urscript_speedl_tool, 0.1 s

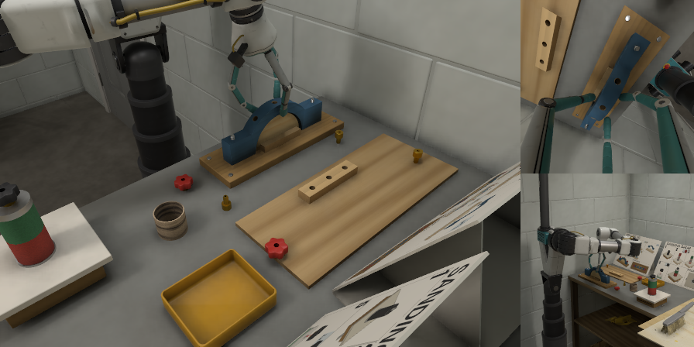R 9 419 767, 19 97 18, -63 -2 78, 52, tips 0 -33 199, 28 16 199, -27 16 199. Camera 517, -2 62 79, 100 4 0

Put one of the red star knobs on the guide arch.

speedl(in_tool([0.025, -0.007, -0.087, 0.12, 0.05, -0.30]), a=5)
rq_move(180)
set_thumb([0.000, 0.000, 0.000])
set_index([0.000, 0.000, 0.000])
set_middle([0.000, 0.000, 0.000])
